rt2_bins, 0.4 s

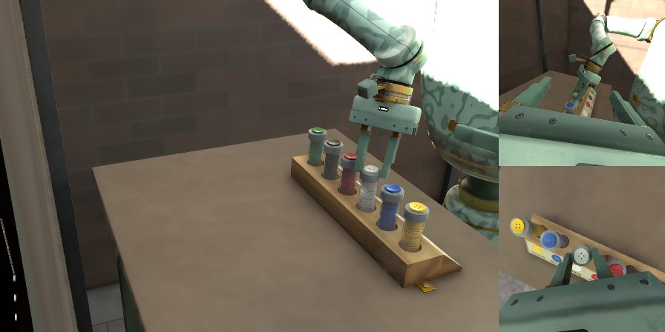R 410 23 128, 32 18 -93, 48 -88 0, 37. L 380 201 269, 14 -99 -7, -99 -13 -10, 110. Base. Camera 1031 618 562, -46 -76 -46, -86 51 2

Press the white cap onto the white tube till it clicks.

0 128 128 116 128 128 128 195 128 128 128 128 128 128 0 128 128 128
